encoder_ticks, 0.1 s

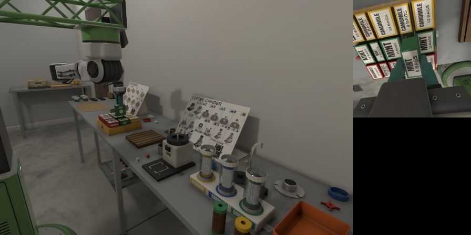R joints -113 85 91 96 -85 -90 17, 542 422 183, 0 0 -100, -1 -100 0, 33. Torso joints 442. Base. Camera 75 -808 483, 59 75 -30, 79 -62 1
761,3018,3080,3145,1076,1025,2242,33,442,0,0,2048

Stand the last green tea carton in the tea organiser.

764,3014,3084,3131,1084,1030,2253,30,442,0,0,2048
